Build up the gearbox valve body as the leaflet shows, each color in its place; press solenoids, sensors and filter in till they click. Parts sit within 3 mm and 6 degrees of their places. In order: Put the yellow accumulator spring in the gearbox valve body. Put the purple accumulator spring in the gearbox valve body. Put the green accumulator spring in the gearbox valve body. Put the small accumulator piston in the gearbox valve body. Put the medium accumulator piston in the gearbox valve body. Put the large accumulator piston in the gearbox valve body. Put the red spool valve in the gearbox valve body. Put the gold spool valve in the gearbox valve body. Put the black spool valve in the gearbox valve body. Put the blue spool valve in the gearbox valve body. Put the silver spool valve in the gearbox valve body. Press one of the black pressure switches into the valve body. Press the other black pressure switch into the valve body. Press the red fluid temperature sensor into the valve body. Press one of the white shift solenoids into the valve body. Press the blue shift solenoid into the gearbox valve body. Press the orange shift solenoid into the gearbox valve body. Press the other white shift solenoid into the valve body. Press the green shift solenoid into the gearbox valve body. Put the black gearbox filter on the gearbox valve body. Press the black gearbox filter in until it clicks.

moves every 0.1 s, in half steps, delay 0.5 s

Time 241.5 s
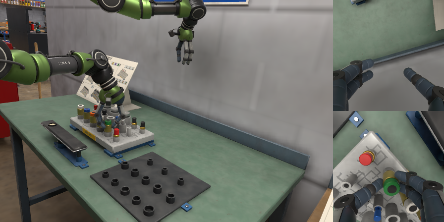C518 R451590462492600500401492486017t500484644i512519646m488518647e395523385 L520533536500600500462500592053t500536646i512466647m488466647e442477499

Rt500515494i500487496m500486495
Rt500505499i500496499m500496499
Rt500499500i500501500m500501500
Rt500498500i500502500m500502500
R499500498t500497500i500503500m500503500
R499500498t500496500i500504500m500505500
Rt500492500i500506500m500506499
Ri500504500
Ri500502500m500502500
hold
R497492499
R497468499
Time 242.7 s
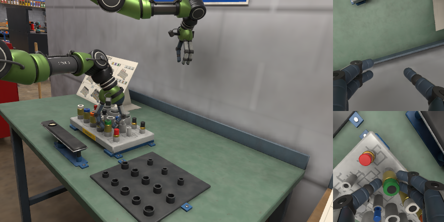C518 R451590462492600500401492486027t500479645i512523647m488523647e395523385 L520532536500600500462500592053t500536646i512466647m488466647e442477499

R495446498t500500501
R485438495499494498500
R471446490500486496500t500495501i500506500m500505500
R449462485502474493500t500488500i500512500m500512500
R428478478502466493500
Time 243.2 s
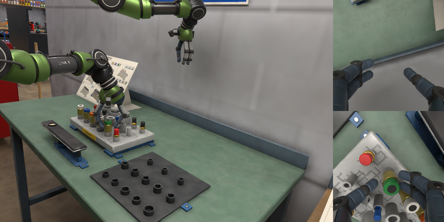C518 R451589462492600500401492486036t500473645i512526647m488526647e395523385 L520532536500600500462500592053t500536646i512466647m488466647e442477499

R411496474502458493500
R404512472502456493500
R400526471500454496500
R398534472499456498500
R398538472500456500500
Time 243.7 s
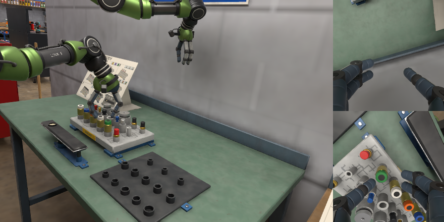C518 R446578460495600500403495476049t500466646i512533647m488532647e392524381 L520533536500600500462500592053t500536646i512466647m488466647e442477499

R405540474501458502500
R421538478501466502500
R442534483501476502500
R467522491501486502500
R485510495
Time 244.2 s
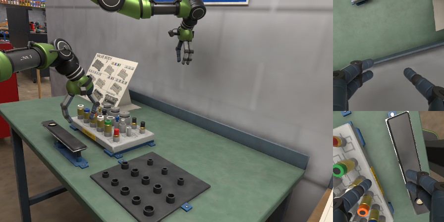C518 R425582455500600499416499446059t500461646i512538647m488538647e385524365 L520532536500600500462500592053t500536646i512466647m488466647e442477499

hold
hold
hold
R498516501
R497534503498500501500
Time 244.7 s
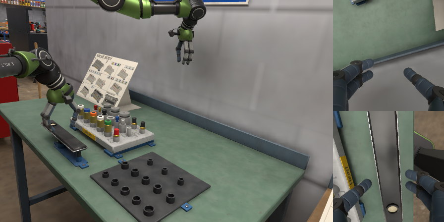C518 R412589451499600499429499430059t500461646i512538647m488538647e384523355 L520532536500600500462500592053t500536646i512466647m488466647e442476499

R497548503
R498546501
R497532499
hold
hold
Rt500504500i500496500m500496500
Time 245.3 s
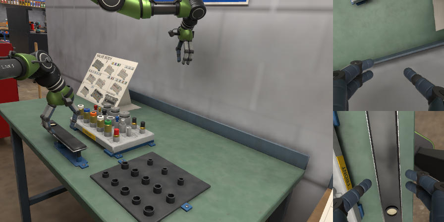C518 R411592451499600499429498429059t500461646i512538647m488538647e384523355 L520532536500600500462500592053t500536646i512466647m488466647e442477499

R499500498t500505500i500495500m500495500
Rt500505500i500495500m500495500
Rt500505500i500495500m500495500
Rt500505500i500495500m500494500
Rt500505500i500495500m500494500
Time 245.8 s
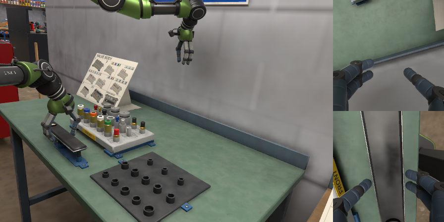C518 R411598451499600498429498429059t500461646i512538647m488538647e384523357 L520532536500600500462500592053t500536646i512466647m488466647e442477499

Rt500501500i500499500m500499500
Rt500509498i500494499m500494498
Rt500517495i500488497m500487497
Rt500523492i500483495m500483495
R498494501t500521493m500483495
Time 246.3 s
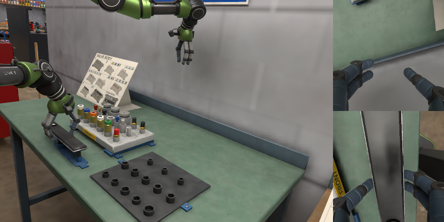C518 R411599451499600498429498429047t500467646i512532647m488532647e384523357 L520532536500600500462500592053t500536646i512466647m488466647e442477499

R498476501t500521493i500482495m500481495
R501452504t500520494
R515432518
R534420534502500499500
R553418555
R566418567
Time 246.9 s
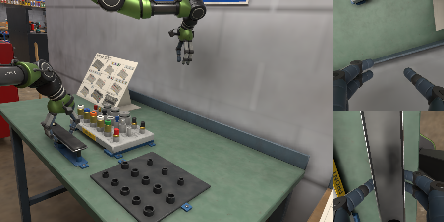C518 R411599451499600498429498429042t500471644i512530646m488530647e384523357 L520532536500600500462500592053t500536646i512466647m488466647e442477499

R576422576501500497500
R580430581
R585448584
R588466587
R588496587500500500500
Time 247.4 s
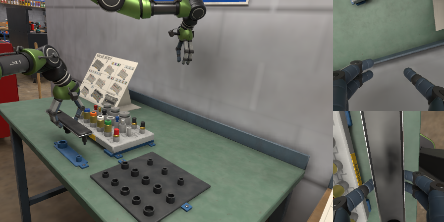C518 R416585456499600499429498429042t500471644i512530646m488530647e384524361 L520532536500600500462500592053t500536646i512466647m488466647e442477499

R581520581498500501500
R562536562
R541540542
R520528520
hold
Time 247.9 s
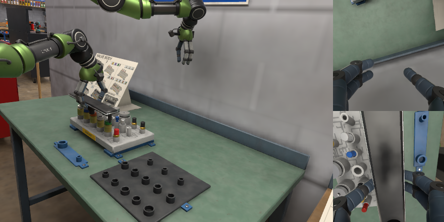C518 R434572474499600499429499429042t500471644i512530646m488530647e391524382 L520532536500600500462500592053t500536646i512466647m488466647e442477499

hold
hold
hold
hold
R499502498
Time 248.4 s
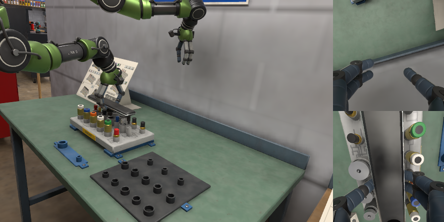C518 R447579488498600498429497429042t500471644i512530646m488530647e399520397 L520533536500600500462501592053t500536646i512466647m488466647e442477499

R499506498499500503500
R501510497
R499510498499500503500
R499512498
R497512499
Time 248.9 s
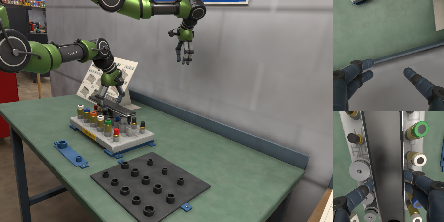C518 R447579488499600498429498429042t500471644i512530646m488530647e399520398 L520533536500600500462500592053t500536646i512466647m488466647e442477499

R497512499
R499498498
hold
R499496498
hold
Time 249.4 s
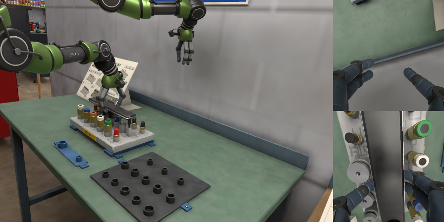C518 R448582488497600497429496429042t500471644i512530646m488530647e399520398 L520532536500600500462500592053t500536646i512466647m488466647e442477499

hold
hold
R497486499
R497478499
R497480499
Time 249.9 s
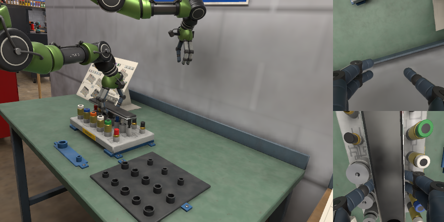C518 R448582488497600497429496429042t500471644i512530646m488530647e400520399 L520533536500600500462500592053t500536646i512466647m488466647e442477499

hold
R499494496
hold
hold
hold
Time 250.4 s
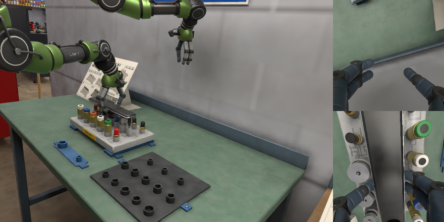C518 R448580488497600497429496429042t500471644i512530646m488530647e399520398 L520532536500600500462500592053t500536646i512466647m488466647e442477499

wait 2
R497502499501500502500
R497508499
R499512496501498502500
R499512496
R499510496
R499510498
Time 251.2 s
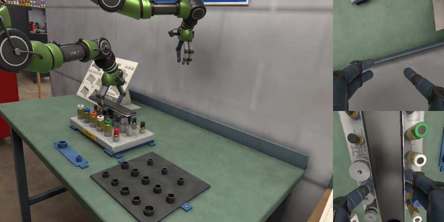C518 R448579488497600497429496429042t500471644i512530646m488530647e399520398 L520533536500600500462500592053t500536646i512466647m488466647e442477499

R499512498
R497514499
R497512499
R497510499
hold
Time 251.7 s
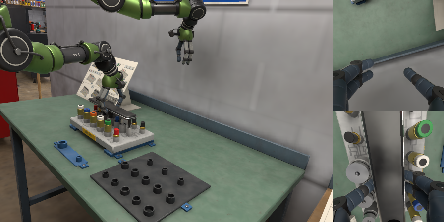C518 R448582488496600497430495429042t500471644i512530646m488530647e400520398 L520533536500600500462500592053t500536646i512466647m488466647e442477499

hold
R497500499
hold
hold
R497498499
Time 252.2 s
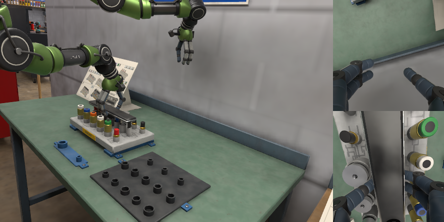C518 R448585488496600497430495429042t500471644i512530646m488530647e400520399 L520533536500600500462500592053t500536646i512466647m488466647e442477499

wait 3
Rt500514497i500486497m500485497
Rt500505499i500495499m500495499
Rt500499500i500501500m500501500
Rt500498500i500502500m500502500
Rt500497500i500503500m500503500
Rt500496500i500504500m500504500
Rt500494500i500505500m500505500
Ri500503500
Rt500497501m500502500
hold
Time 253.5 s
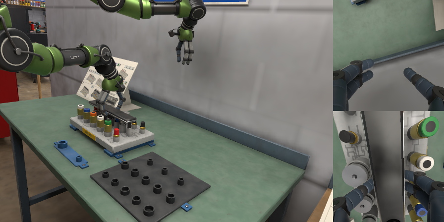C518 R448585488496600498430496429046t500469645i512532646m488532647e400520399 L520532536500600500462500592053t500536646i512466647m488466647e442477499

Rt500499501
R499488498t500498500
R499474498t500498500
R499464498t500499500
R499462496
R497472497
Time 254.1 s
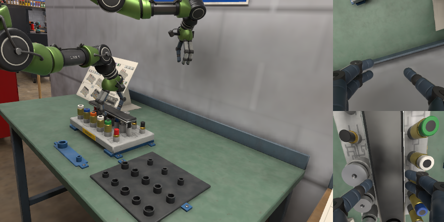C518 R448585488496600498430496429056t500463645i512536646m488537647e400520399 L520532536500600500462500592053t500536646i512466647m488466647e442477499

hold
hold
Rt500504500i500496500m500496500
R499498498t500512500i500488500m500488500
Rt500512500m500488500
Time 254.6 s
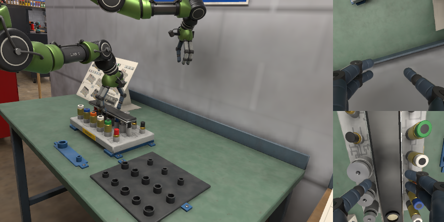C518 R448580488496600498430496429058t500462645i512536646m488537647e400520398 L520533536500600500462500592053t500536646i512466647m488466647e442477499

Rt500512500i500488500m500488500
Rt500503500i500499500m500499500
Rt500507498i500495499m500495499
Rt500504500i500497500m500496500
Rt500505500i500496500m500495500
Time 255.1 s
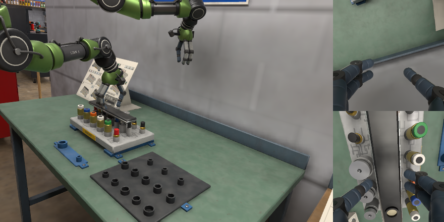C518 R448578488496600498430495429051t500465646i512533646m488534647e400520398 L520533536500600500462500592053t500536646i512466647m488466647e442477499

Rt500503501i500496501m500495500
Rt500502499i500498499m500497499
Rt500511496i500492497m500491497
Rt500503499i500498499m500498499
Rt500508498i500494499m500494499
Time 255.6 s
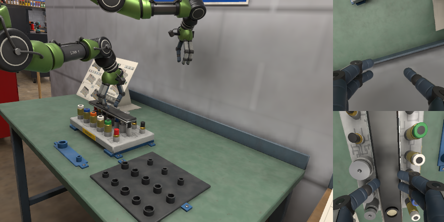C518 R448578488496600498430495429027t500478645i512523646m488523646e400520398 L520532536500600500462500592053t500536646i512466647m488466647e442477499

R499502498t500495503i500502502m500503502
R499506498t500495502
R499510498
R497514497
R497520497t500494502
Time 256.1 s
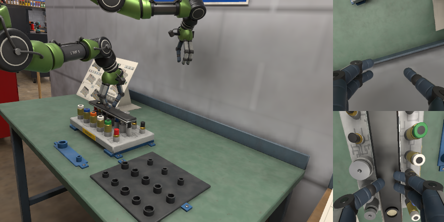C518 R448578488496600498430495429012t500486643i512516645m488515645e400520398 L520533536500600500462500592053t500536646i512466647m488466647e442477499

R497524497t500493502m500501500
R497530497t500492502
R496534495t500491503
R497532497t500490504
R497530497t500489504m500501501
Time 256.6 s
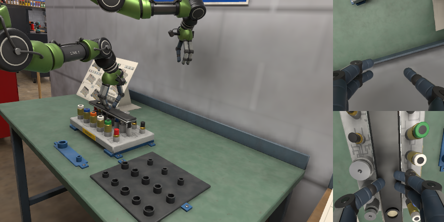C518 R448579488496600498430496429015t500485644i512518646m488517647e400520398 L520532536500600500462500592053t500536646i512466647m488466647e442477499

R497524497t500488504
R496514495t500487505i500500502
R497504497t500486505
R497494497t500480505i500506502m500507502
R497492497t500469502i500517501m500514500
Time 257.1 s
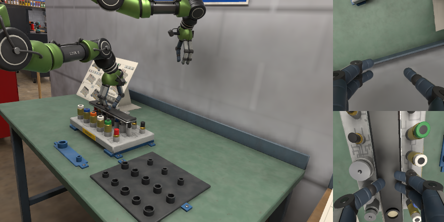C518 R448579488497600498430497429015t500486643i512518646m488518646e400519399 L520532535500600500462500592053t500536646i512466647m488466647e442476499

Rt500463499i500520500m500518500
Rt500486498i500514499
Rt500502499
Rt500510500
Rt500508500
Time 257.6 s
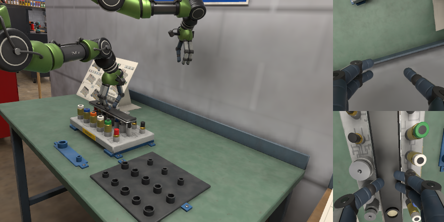C518 R448579488496600498430496429020t500481646i512519647m488519647e400520399 L520533536500600500462500592053t500536646i512466647m488466647e442476499

hold
R499502498
R499512498
R499526498
R499532498
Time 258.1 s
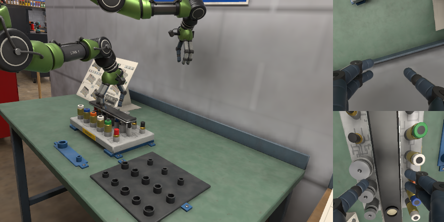C518 R448578488496600498430495429061t500458646i512537647m488537647e400520398 L520532536500600500462500592053t500536646i512466647m488466647e442477499

R497532497
R497524497
R497516497
R499508498
hold
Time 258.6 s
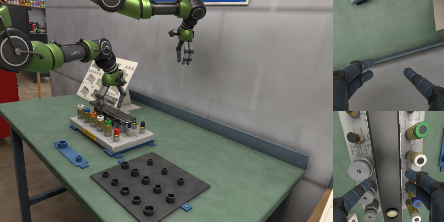C518 R448580488496600498430495429058t500462646i512537647m488537647e400520398 L520532536500600500462500592053t500536646i512466647m488466647e442477499

hold
Rt500504500i500496500m500496500
Rt500505500i500495500m500495500
Ri500495500m500495500
Rt500505500i500495500m500495500
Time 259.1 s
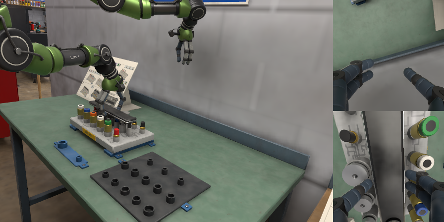C518 R448585488496600498430496429057t500463645i512537647m488537647e400520399 L520532536500600500462500592053t500536646i512466647m488466647e442477499

Rt500505500i500501500m500500499
Rt500505500i500501500m500501500
Rt500502500
Rt500507498i500492499m500492499
Rt500515495i500486497m500486497
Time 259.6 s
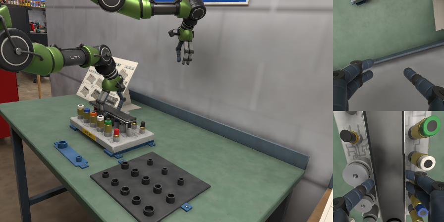C518 R448585488496600498430496429050t500467645i512534647m488534647e400520399 L520533536500600500462500592053t500536646i512466647m488466647e442477499

Rt500521492i500481495m500481495
hold
Rt500521493i500482496
R499494496
R499492496
R499490496
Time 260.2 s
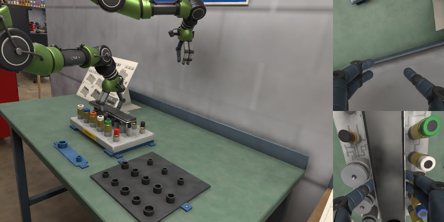C518 R448586488496600497430495429043t500471645i512531647m488531646e400520399 L520533536500600500462500592053t500536646i512466647m488466647e442477499

hold
hold
R499498496
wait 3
R499498498
hold
hold
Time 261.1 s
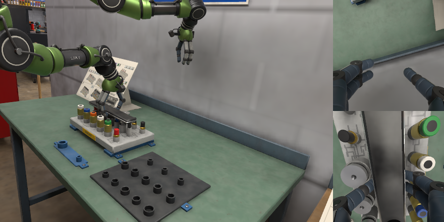C518 R448586488496600497430495429042t500472645i512531647m488531646e400520399 L520533536500600500462501592053t500536646i512466647m488466647e442477499

hold
Rt500520494i500483496m500484497
Rt500510498i500492499m500492499
Rt500499500i500500501m500500501
Rt500498500i500501500m500501500
Rt500497500i500502500m500503500
Rt500497500i500503499m500503499
Rt500492500i500506499m500507499
Rm500504500
Ri500503500
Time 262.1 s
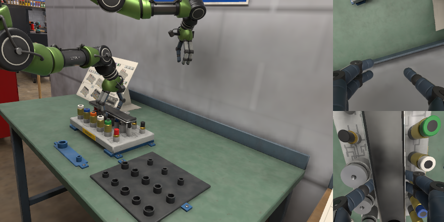C518 R448586488496600497430495429044t500470645i512532647m488532647e400520399 L520532536500600500462500592053t500536646i512466647m488466647e442477499

Rt500495500
Rt500494501
R499480498t500494501
R499448498t500494501
R503422484500504500500t500494501
R506414464501510497500t500499500
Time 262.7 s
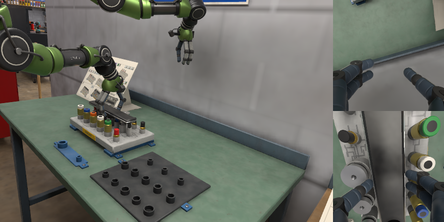C518 R448586488496600498430495429056t500465645i512538646m488538646e400520399 L520532536500600500462500592053t500536646i512466647m488466647e442477499

R511416438500518496500t500502500
R518422416500524496500
R522434411500526500500
R519448418497524503500
R513466444495516504500
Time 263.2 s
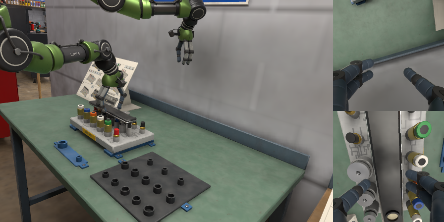C518 R448579487496600498430496429062t500459646i512538647m488538647e399520398 L520533536500600500462500592053t500536646i512466647m488466647e442477499

R506482470
hold
R499498496
hold
hold
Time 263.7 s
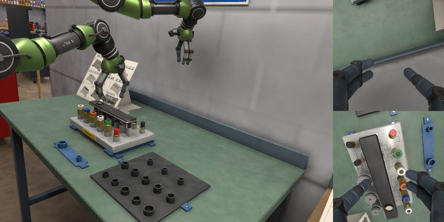C518 R452563472497600499419497441060t500460646i512538647m488538647e396523388 L520532536500600500462500592053t500536646i512466647m488466647e442477499

hold
hold
hold
hold
hold
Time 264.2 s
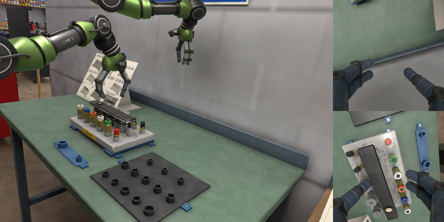C518 R453561468496600497417495444060t500460646i512538647m488538647e396523387 L520533536500600500462500592053t500536646i512466647m488466647e442477499

hold
hold
hold
hold
hold
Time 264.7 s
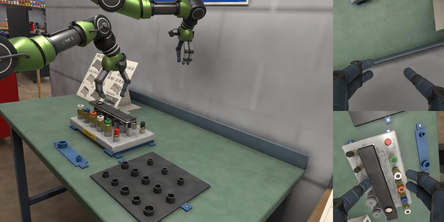C518 R453561468496600497417495444060t500460646i512538647m488538647e396523387 L520533536500600500462500592053t500536646i512466647m488466647e442477499

hold
hold
hold
hold
hold
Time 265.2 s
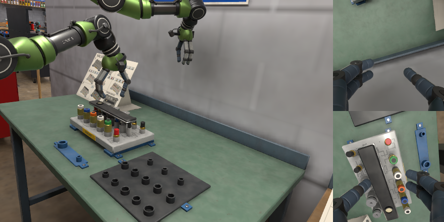C518 R453561468496600497417495444060t500460646i512538647m488538647e396523387 L520532536500600500462500592053t500536646i512466647m488466647e442477499

done
